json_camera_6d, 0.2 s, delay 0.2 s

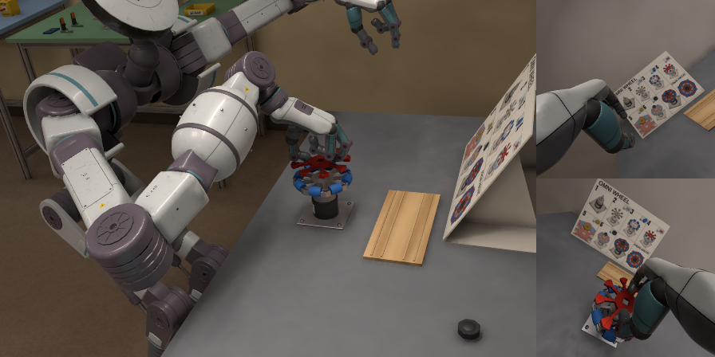R 115 -36 1370, 17 82 54, 93 4 -35, 25, tips 25 27 134, 25 89 136, 9 56 80. L 279 -326 1499, 43 83 36, -77 12 63, 22, tips 21 -29 153, 22 -87 155, 9 -55 92. Camera 815, -13 -85 -50
{"right": {"position": [0.115, -0.036, 1.370], "rotation": [0.312, -0.569, 0.761, 0.934, 0.038, -0.354], "gripper": 0.025, "thumb": [0.025, 0.027, 0.134], "index": [0.025, 0.089, 0.136], "middle": [0.009, 0.056, 0.080]}, "left": {"position": [0.279, -0.326, 1.499], "rotation": [-0.476, 0.548, -0.688, -0.768, 0.121, 0.628], "gripper": 0.022, "thumb": [0.021, -0.029, 0.153], "index": [0.022, -0.087, 0.155], "middle": [0.009, -0.055, 0.092]}}

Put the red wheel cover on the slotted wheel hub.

{"right": {"position": [0.115, -0.033, 1.370], "rotation": [0.311, -0.569, 0.761, 0.934, 0.037, -0.354], "gripper": 0.010, "thumb": [0.025, 0.039, 0.130], "index": [0.027, 0.077, 0.131], "middle": [0.009, 0.056, 0.080]}, "left": {"position": [0.279, -0.326, 1.499], "rotation": [-0.476, 0.548, -0.688, -0.768, 0.122, 0.628], "gripper": 0.022, "thumb": [0.021, -0.028, 0.153], "index": [0.022, -0.086, 0.154], "middle": [0.009, -0.055, 0.092]}}
